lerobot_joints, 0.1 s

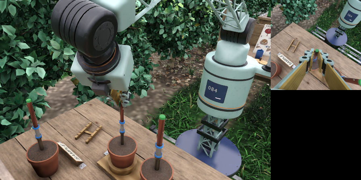R joints -4 57 53 -15 103 155, 882 -29 324, -51 -29 -81, -49 87 0, 14. Torso joints 164. Base. Camera 1275 389 698, -64 -58 -51, -68 73 2
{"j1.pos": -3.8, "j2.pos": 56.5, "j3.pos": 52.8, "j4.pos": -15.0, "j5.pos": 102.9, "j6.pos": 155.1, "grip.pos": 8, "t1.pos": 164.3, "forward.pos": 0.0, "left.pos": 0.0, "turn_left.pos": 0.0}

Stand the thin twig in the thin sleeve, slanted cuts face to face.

{"j1.pos": -3.8, "j2.pos": 56.5, "j3.pos": 52.8, "j4.pos": -15.0, "j5.pos": 102.9, "j6.pos": 155.1, "grip.pos": 16, "t1.pos": 164.3, "forward.pos": 0.0, "left.pos": 0.0, "turn_left.pos": 0.0}
